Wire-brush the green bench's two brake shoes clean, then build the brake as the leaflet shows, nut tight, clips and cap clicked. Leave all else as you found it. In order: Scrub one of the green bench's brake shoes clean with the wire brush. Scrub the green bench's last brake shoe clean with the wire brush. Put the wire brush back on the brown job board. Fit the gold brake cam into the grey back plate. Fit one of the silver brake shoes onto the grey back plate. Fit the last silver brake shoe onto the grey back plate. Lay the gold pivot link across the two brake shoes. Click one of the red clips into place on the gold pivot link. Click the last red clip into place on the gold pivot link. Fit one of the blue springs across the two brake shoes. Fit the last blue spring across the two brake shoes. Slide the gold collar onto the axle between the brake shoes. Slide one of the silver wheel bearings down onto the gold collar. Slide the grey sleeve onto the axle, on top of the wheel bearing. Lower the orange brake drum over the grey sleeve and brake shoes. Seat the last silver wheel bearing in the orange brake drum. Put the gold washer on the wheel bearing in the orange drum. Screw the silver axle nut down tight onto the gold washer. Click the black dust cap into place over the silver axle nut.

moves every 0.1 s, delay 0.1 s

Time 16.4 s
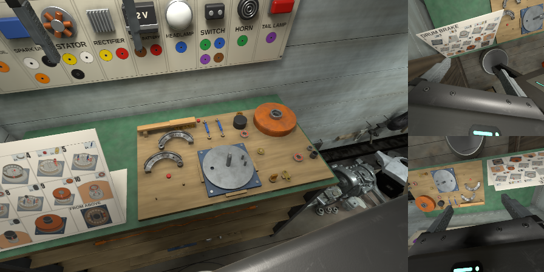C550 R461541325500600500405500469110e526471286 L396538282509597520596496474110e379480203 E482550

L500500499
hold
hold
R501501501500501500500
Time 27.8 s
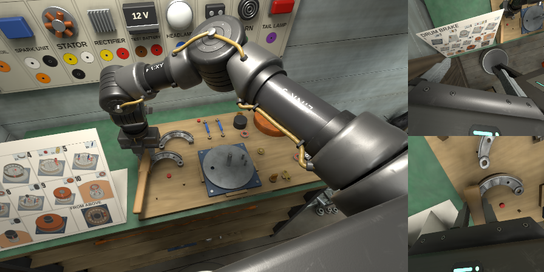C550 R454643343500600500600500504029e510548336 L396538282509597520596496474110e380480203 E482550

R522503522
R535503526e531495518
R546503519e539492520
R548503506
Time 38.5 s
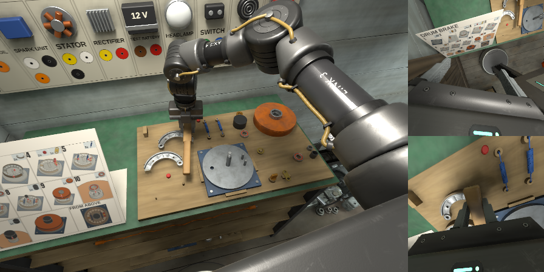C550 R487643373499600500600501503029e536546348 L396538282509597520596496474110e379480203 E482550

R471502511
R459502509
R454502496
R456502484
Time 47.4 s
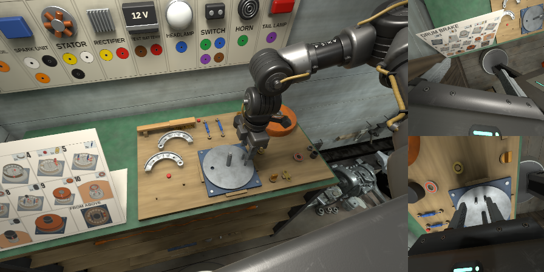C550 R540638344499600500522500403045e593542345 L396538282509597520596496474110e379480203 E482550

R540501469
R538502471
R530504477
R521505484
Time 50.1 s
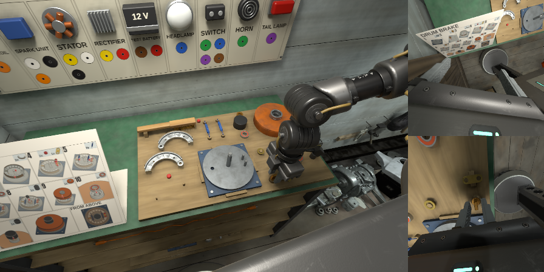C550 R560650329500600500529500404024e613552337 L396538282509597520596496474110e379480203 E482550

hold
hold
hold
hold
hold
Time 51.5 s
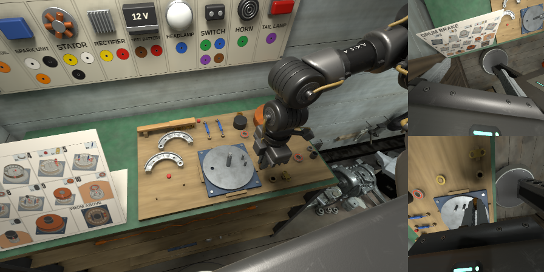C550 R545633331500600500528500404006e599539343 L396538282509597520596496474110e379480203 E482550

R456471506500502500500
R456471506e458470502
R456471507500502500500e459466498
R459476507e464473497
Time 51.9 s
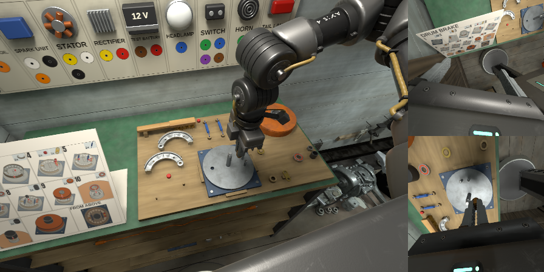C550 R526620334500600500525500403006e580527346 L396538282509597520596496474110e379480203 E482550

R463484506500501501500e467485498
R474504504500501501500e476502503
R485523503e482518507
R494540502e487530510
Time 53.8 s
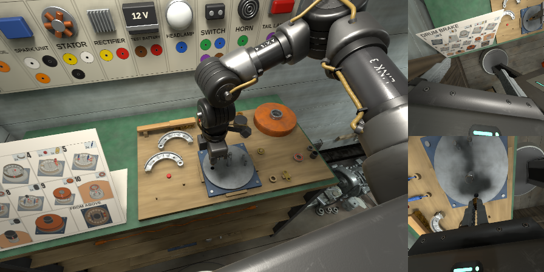C550 R509638337500600500523500403006e561540350 L396538282509597520596496474110e379480203 E482550

R501510500
R501508500
R500506500
R500503500
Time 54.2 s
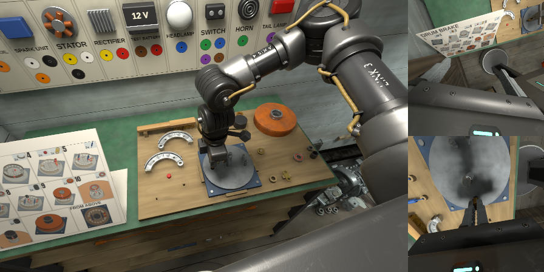C550 R509642336500600500522500402006e561543351 L396538282509597520596496474110e379480203 E482550

hold
hold
R500500500
R500502500
R500504500
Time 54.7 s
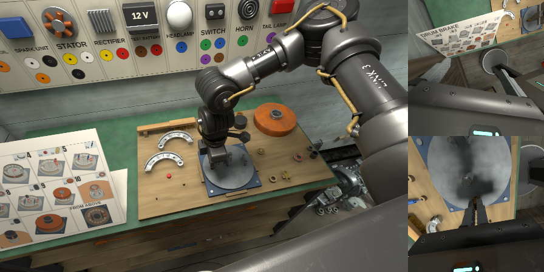C550 R509643337500600500522500402006e560544351 L396538282509597520596496474110e379480203 E482550

R500505500
R500506499
R500506499
R500505500
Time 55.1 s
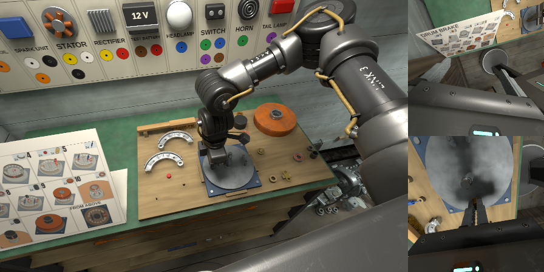C550 R509645337500600500522500402006e560546351 L396538282509597520596496474110e379480203 E482550

R500503500
hold
hold
R500500500500500500510
hold
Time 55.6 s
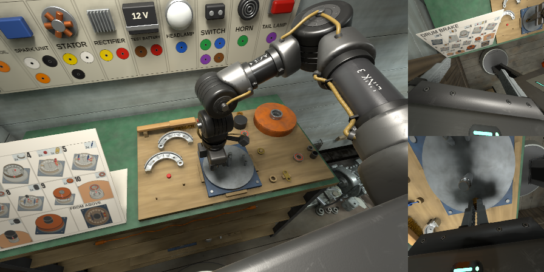C550 R509646337500600500522500402006e560547351 L396538282509597520596496474110e379480203 E482550

hold
hold
hold
hold
R500488500
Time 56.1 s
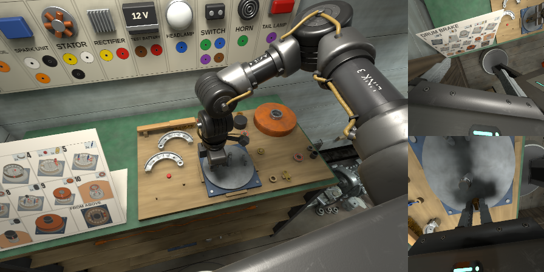C550 R509647337500600500522500402016e560547351 L396538282509597520596496474110e379480203 E482550

R498478501500501500500
R487478505500509500500
R474486510500518500524
R463496515500525500500e467500497
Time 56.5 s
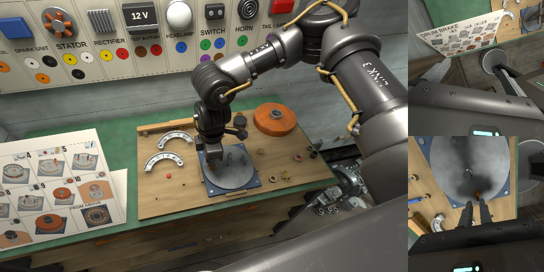C550 R505639338500600500513500401016e559542351 L396538282509597520596496474110e379480203 E482550

R456505517500530500500e463507497
R453509518500532500500e459512495
R455509518500531500500
R467506513500526500500
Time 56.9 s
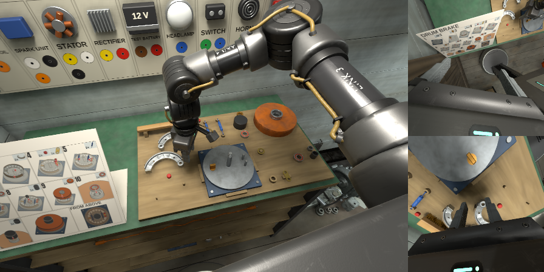C550 R487641345501600500470500405040e544544349 L396538282509597520596496474110e380480203 E482550

R478504509501519501500
R486504506501510501500
R490504505500504500500
R494503502500501500500
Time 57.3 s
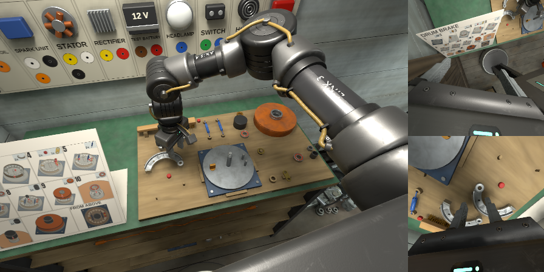C550 R478643349500600500448500414040e534549347 L396538282509597520596496474110e379480203 E482550

R498501501
hold
hold
hold
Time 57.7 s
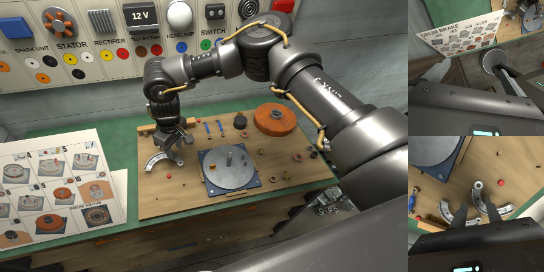C550 R477644350500600500448500415040e532550346 L396538282509597520596496474110e379480203 E482550

hold
R500507500
R500514500
R500519499
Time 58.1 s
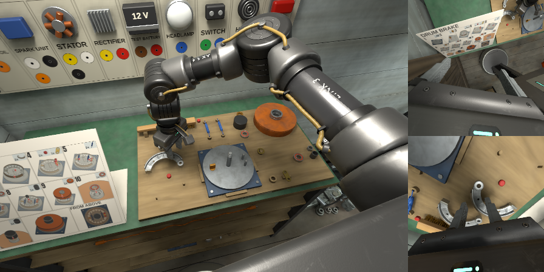C550 R477646350500600500448500415040e532550346 L396538282509597520596496474110e379480203 E482550

R500519500
R500516500
R500511500
R500507499
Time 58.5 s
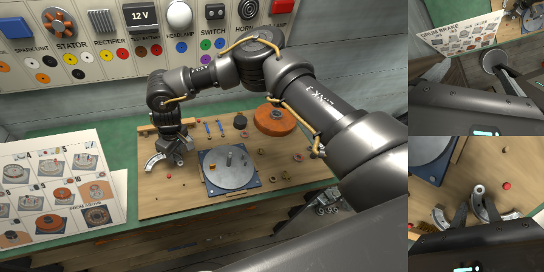C550 R477653350500600500448500415040e531556346 L396538282509597520596496474110e379480203 E482550

R501504500
hold
R500500500
hold
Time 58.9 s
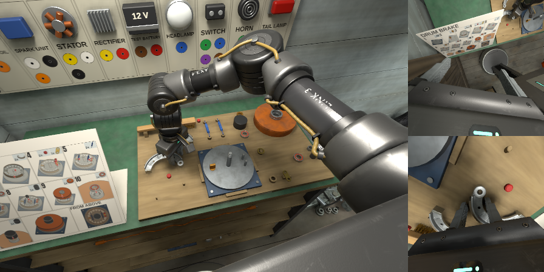C550 R477654350500600500448500415040e531557346 L396538282509597520596496474110e379480203 E482550

hold
R500500500500500500460
hold
hold
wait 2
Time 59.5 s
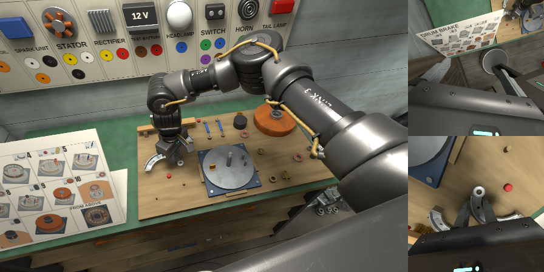C550 R477654349500600500448500415027e531557346 L396538282509597520596496474110e379480203 E482550

hold
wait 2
R501496500
R501491500
R501485500e501486502
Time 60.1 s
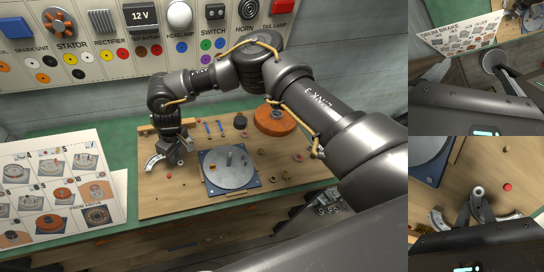C550 R477654349500600500448500415027e531557346 L396538282509597520596496474110e380480203 E482550

R501478500
R500465500
R501453500
R504452500e509459499
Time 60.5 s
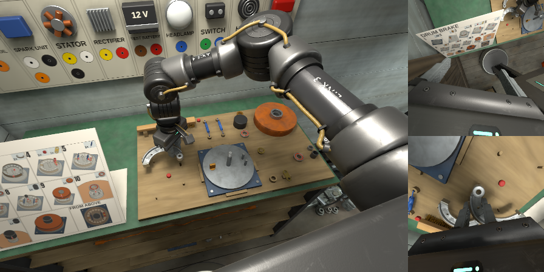C550 R477641350500600500448500415027e532549346 L396537282509597520596496474110e380480203 E482550

R511458500e514460499
R525472502500501500500e524472502
R538486504e537485506
R548495505
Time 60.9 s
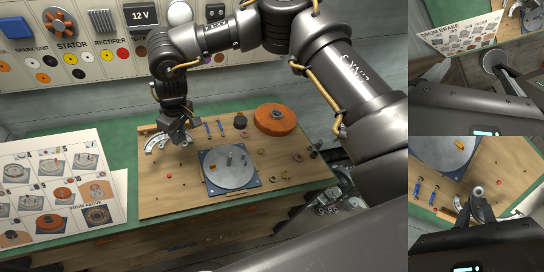C550 R484626350500600501447501415027e539535347 L396538282509597520596496474110e380480203 E482550

R552498506
R553500505500501500500
R552501505
R552501504e550498498
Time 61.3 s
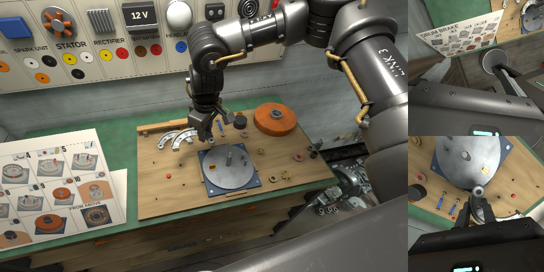C550 R506626352500600501447500415027e559533349 L396538282509597520596496474110e379480203 E482550

R549502504e547497495
R542509504
R532518503499501500500
R518524502
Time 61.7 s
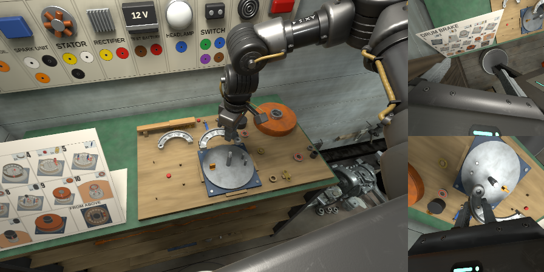C550 R525629354500600500446500416027e579533348 L396538282509597520596496474110e379480203 E482550

R506524501
R499517500
R499510500
R500503500501500500500
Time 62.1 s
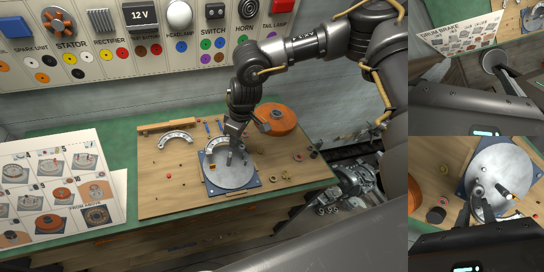C550 R528637354500600500446500416027e582540348 L396538282509597520596496474110e380480203 E482550

hold
hold
hold
hold
hold
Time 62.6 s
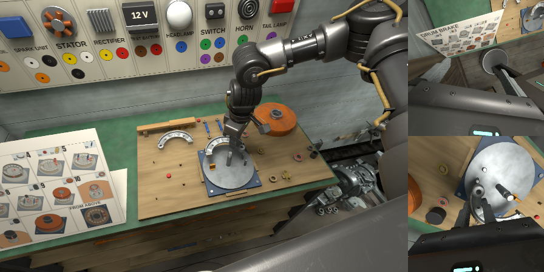C550 R528638354500600500446500416027e582541348 L396538282509597520596496474110e380480203 E482550

hold
R504502497
R507504494499501501500
R506506494
R504506497500501500500
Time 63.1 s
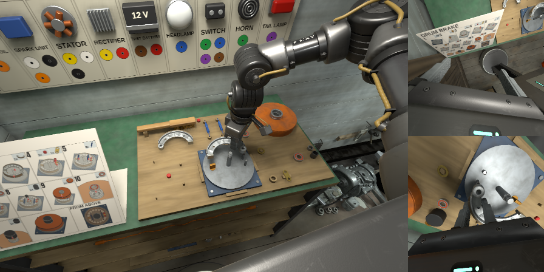C550 R530639353500600500445500416027e584542348 L396538282509597520596496474110e380480203 E482550

R501504499
hold
hold
hold
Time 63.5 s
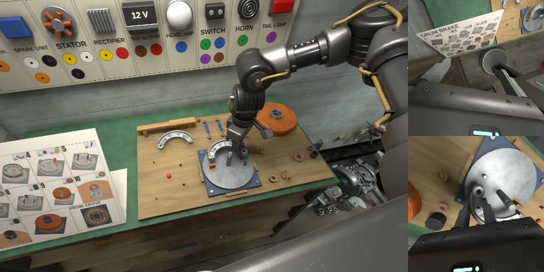C550 R531641353500600500445500417027e584543348 L396538282509597520596496474110e380480203 E482550

hold
R501502500
R500504500
R500505500
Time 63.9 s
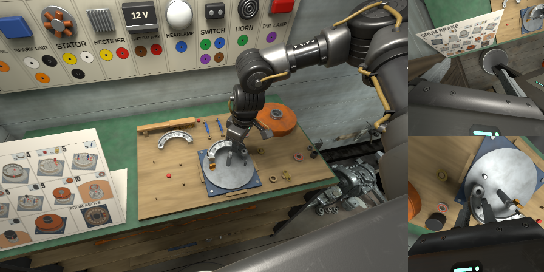C550 R531641353500600500445500417027e584543348 L396538282509597520596496474110e380480203 E482550

R500505500
R500498500
hold
hold
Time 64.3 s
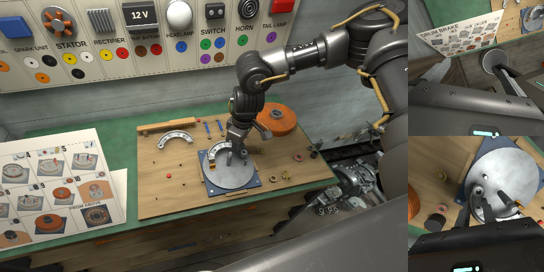C550 R531642353500600500445500417027e584544348 L396538282509597520596496474110e380480203 E482550

hold
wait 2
R500501500
R500502500
R499501500
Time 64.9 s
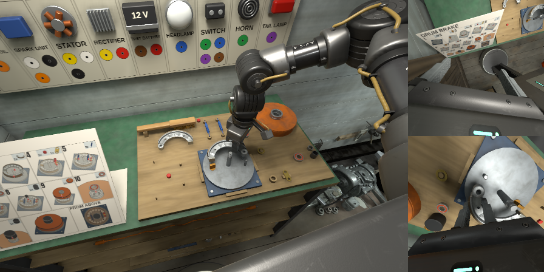C550 R531642353500600500445500417027e584544348 L396538282509597520596496474110e380480203 E482550

R498500500
R499499499
R499499498500500501500
R500499498
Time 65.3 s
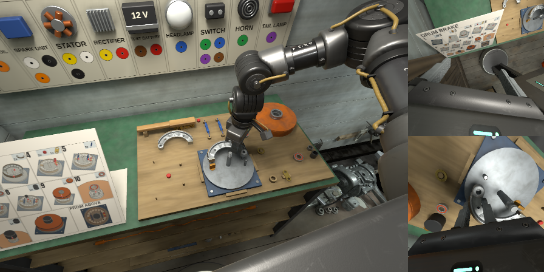C550 R531642352500600500445500417027e584544348 L396538282509597520596496474110e379480203 E482550

R501500498
R502500499
R502500500
R501499501
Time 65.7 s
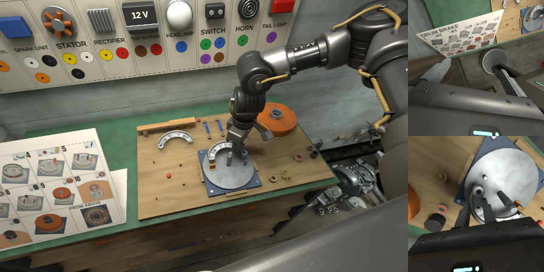C550 R531642352499600500445500417027e585544348 L396538282509597520596496474110e380480203 E482550

R500499502
R499499501
R499500500
hold
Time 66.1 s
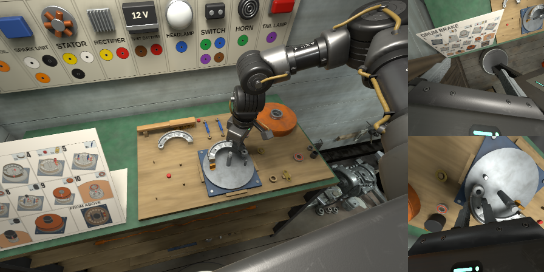C550 R531642353500600500445499417027e585544348 L396538282509597520596496474110e380480203 E482550

hold
R500499499
hold
hold
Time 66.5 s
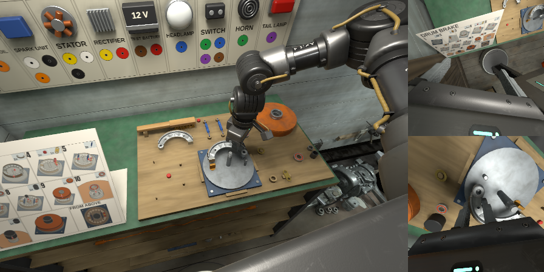C550 R531642352500600500445500417027e585544348 L396538282509597520596496474110e380480203 E482550

R500500500
R500501500
R500503500
R500504500
R500504500
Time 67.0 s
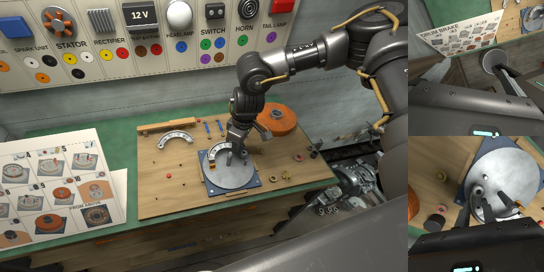C550 R531643353500600500445500417027e585545348 L396538282509597520596496474110e380480203 E482550

R500504500
R500505499
R500505499
R500505500
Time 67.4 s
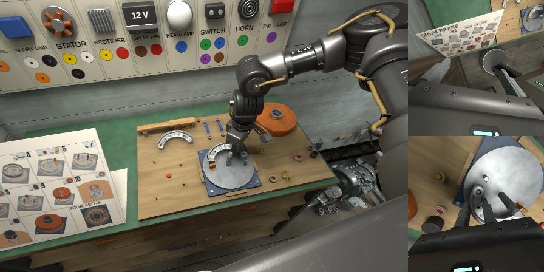C550 R531645352500600500445500417027e584546348 L396538282509597520596496474110e380480203 E482550

R500505500
R500504500
R500504500
hold
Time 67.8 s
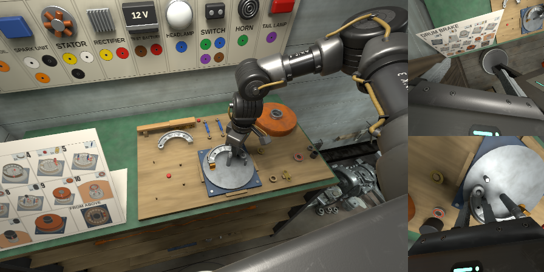C550 R531648353500600500445500417027e584548348 L396538282509597520596496474110e380480203 E482550

hold
hold
R500499500
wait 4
R500500499500499500500
R499500499500498500500
hold
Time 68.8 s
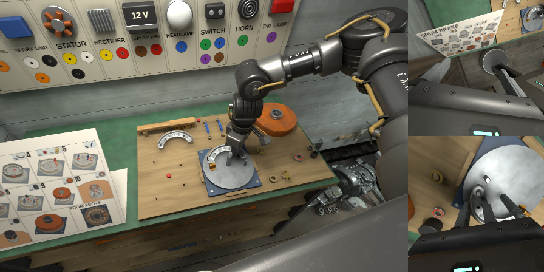C550 R531648352500600500446500416027e584548349 L396538282509597520596496474110e380480203 E482550

R500500500500499500510
R500500500500499500509
hold
hold
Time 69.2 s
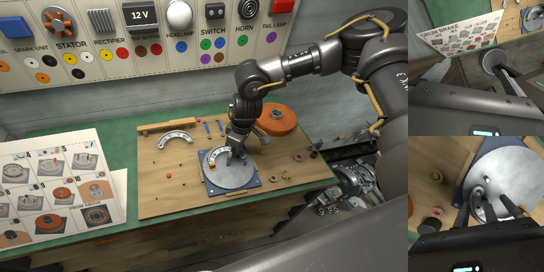C550 R531648352500600500447500415035e584548349 L396538282509597520596496474110e380480203 E482550

hold
hold
R500487499
R498475500500499500500
R488472503501493500500
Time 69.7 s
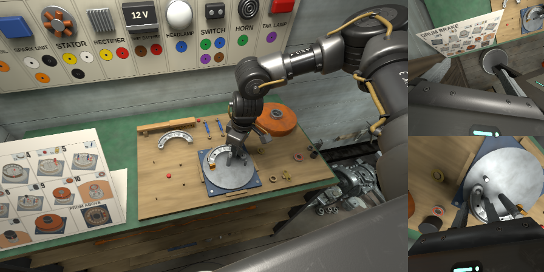C550 R530644352500600500447500415036e584547348 L396538282509597520596496474110e380480203 E482550

R476477506500485499505
R463487510500476499500
R453497513500469500500e452494505
R448503513500466500500e446497503
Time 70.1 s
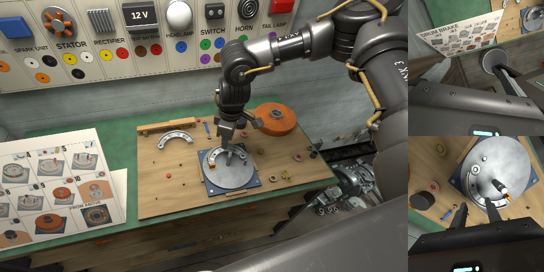C550 R519637356500600500471500404041e575541350 L396538282509597520596496474110e380480203 E482550

R448503514500465500500e444497500
R449503513500466500500
R448502513501465500500
R448503513501465501500
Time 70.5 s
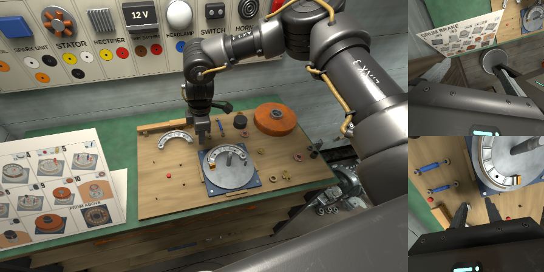C550 R496638361501600500522499402041e552540350 L396537282509597520596496474110e380480203 E482550

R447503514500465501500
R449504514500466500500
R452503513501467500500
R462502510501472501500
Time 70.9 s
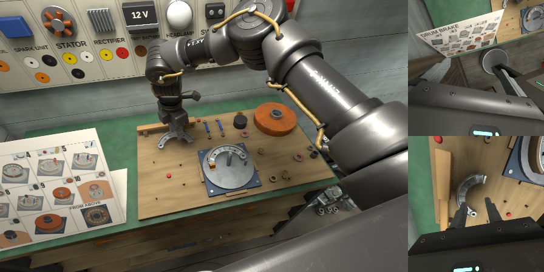C550 R474639367500600499567499426041e528542344 L396538282509597520596496474110e380480203 E482550

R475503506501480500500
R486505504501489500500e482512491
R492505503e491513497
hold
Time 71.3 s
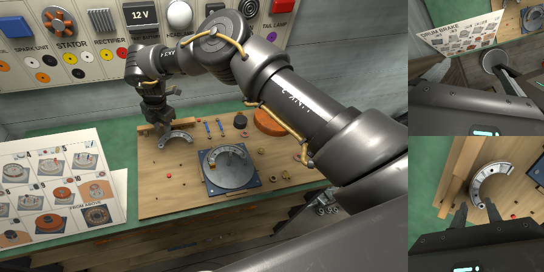C550 R464641370500600500584500445041e513546337 L396538282509597520596496474110e380480203 E482550

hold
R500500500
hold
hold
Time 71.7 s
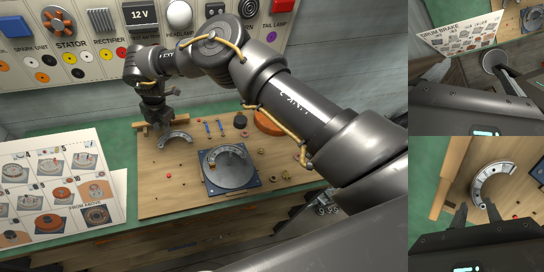C550 R464641370500600501584500445041e512548337 L396537282509597520596496474110e380480203 E482550

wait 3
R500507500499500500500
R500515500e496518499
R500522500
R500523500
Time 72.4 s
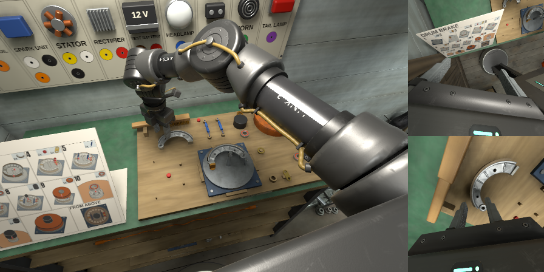C550 R464644370500600500584500445041e511551337 L396537282509597520596496474110e380480203 E482550

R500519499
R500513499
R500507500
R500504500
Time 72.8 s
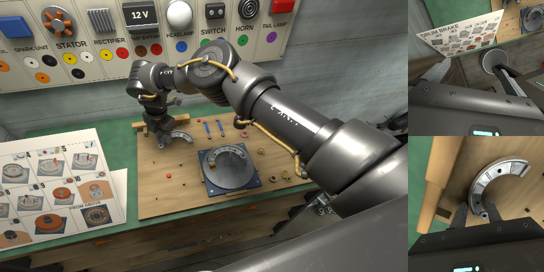C550 R464653370500600500584500445041e510558335 L396538282509597520596496474110e380480203 E482550

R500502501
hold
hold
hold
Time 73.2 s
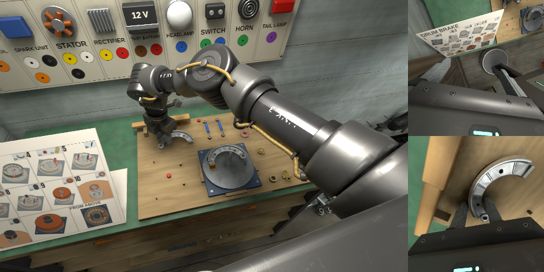C550 R463654370500600500584500445041e509559335 L396538282509597520596496474110e380480203 E482550

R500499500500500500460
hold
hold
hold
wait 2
